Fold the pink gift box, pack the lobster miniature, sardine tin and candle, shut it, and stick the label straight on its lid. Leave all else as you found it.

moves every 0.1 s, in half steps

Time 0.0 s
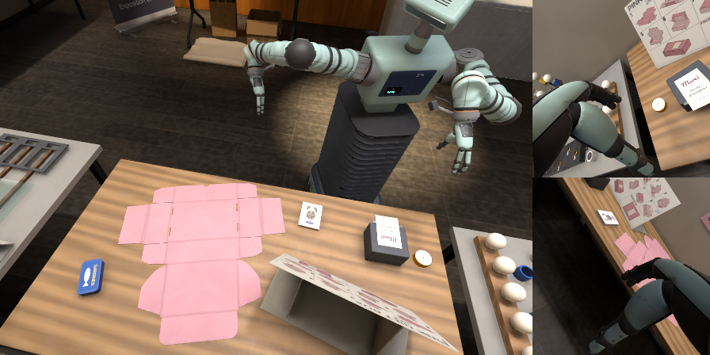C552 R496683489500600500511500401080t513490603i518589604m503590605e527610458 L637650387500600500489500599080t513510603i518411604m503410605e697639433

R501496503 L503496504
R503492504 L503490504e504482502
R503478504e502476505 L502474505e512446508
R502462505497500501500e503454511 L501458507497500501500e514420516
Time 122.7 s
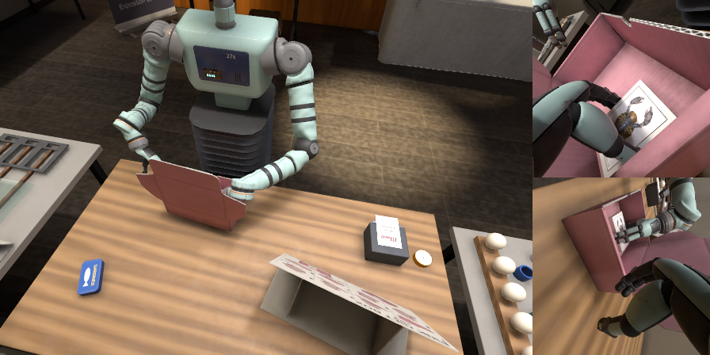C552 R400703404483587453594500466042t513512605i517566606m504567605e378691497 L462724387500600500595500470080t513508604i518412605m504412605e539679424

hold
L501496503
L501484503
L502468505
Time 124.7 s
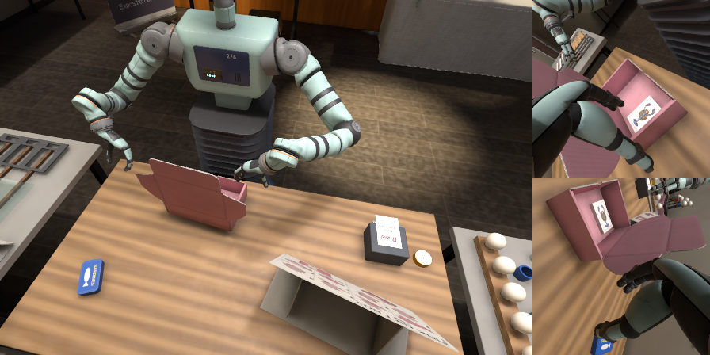C552 R379677399480588457593504464058t513504605i518575606m504575605e355674484 L494677384500600499595500470076t513505605i518419607m504414605e569654418

R434434488498500499500t500493500i500506500m500506500e460452482 L587434489t500501500i500496499m500501500
R436438489496498498500t500490499i500510499m500510500 L585434488t500496501i500498500m500502500
R447450493495498497500m500509500 L573444490t500491501i500504501m500503500
R462462496494498499500 L555456494t500503499i500498499m500501500
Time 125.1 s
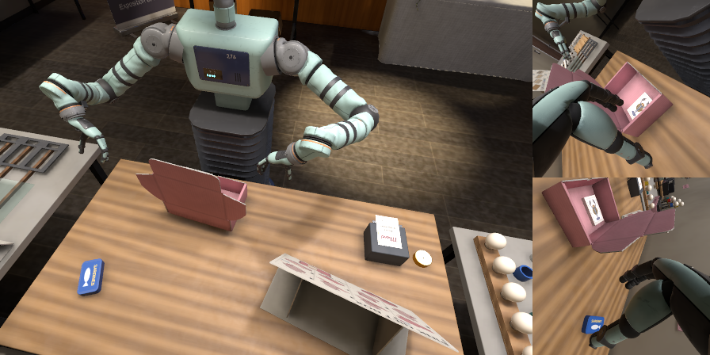C552 R365664396482587455594501465078t513494604i518585605m504585605e347665481 L511664381500600499595500470070t513500606i518418606m504417605e580641422

R479478498496498500500t500498500i500501500 L530474498t500499500i500501500m500502500
L512490499t500508498i500495498m500498500
hold
hold
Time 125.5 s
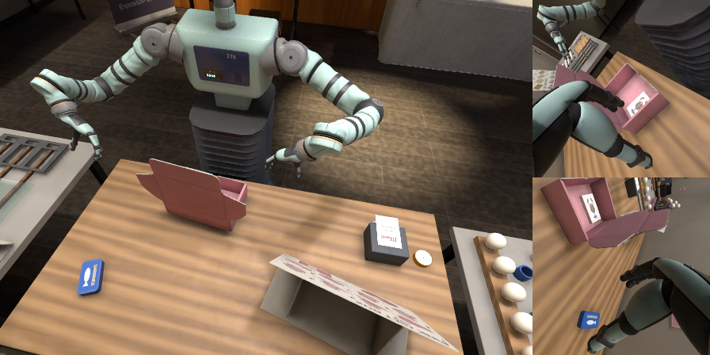C552 R363661396482587453594500466080t512492604i518587605m504586605e346663481 L515661380500600500595500470073t513504605i517419607m504417605e582638423

hold
hold
L500498504
hold
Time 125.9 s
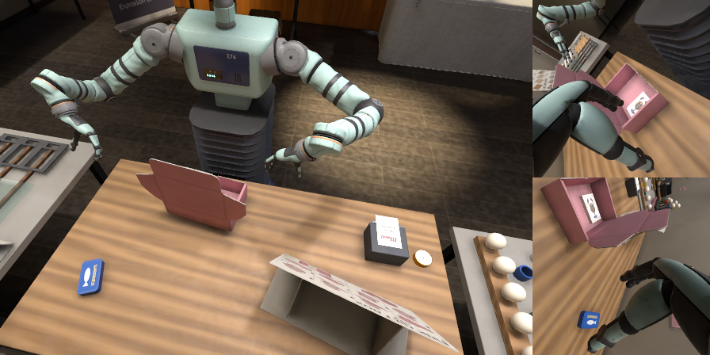C552 R363661396482587453594500466080t513492604i518586605m504586605e346663481 L515662381500600500595500469076t513506604i517418606m504416605e582638423

hold
L501496503
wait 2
R499500502 L501500503
R499508502e486494509 L499510502e501506498
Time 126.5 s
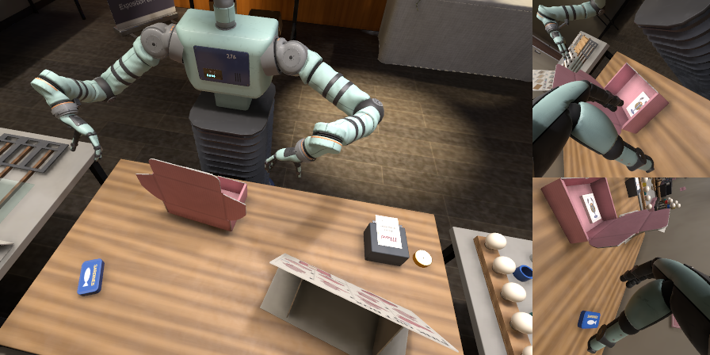C552 R363662396482587453594500466080t513492604i518586605m504586605e346664481 L515662381500600500595500470076t513506604i517418606m504416605e582638423

R502520501e474492516 L500520500e505510496
R500530500e472500515 L500530500e507516495
R499538502e475510514 L500538500502500501500e507524495
R499546502501500498500e479518514 L502546501e507532495
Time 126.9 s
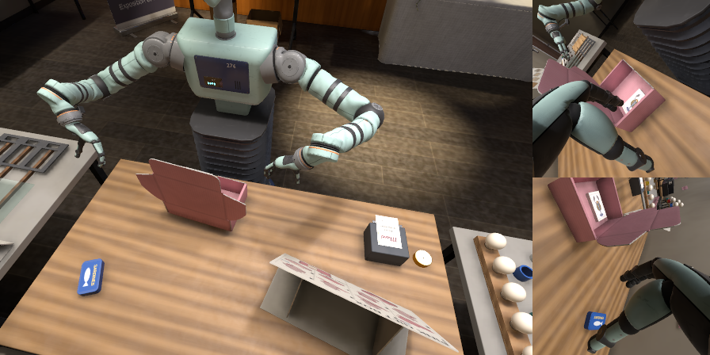C552 R362671396482587453594501465080t513492604i518586605m504586605e341664485 L515670380500600501595500469076t513506604i517418606m504416605e583642423

R502552501e483522511 L501550503e506536496
R501544503e485524508 L501544503e506534496
R501540503e487526504 L501542503e505534494
R501540503e487526503 L501542503501500498500e505534494
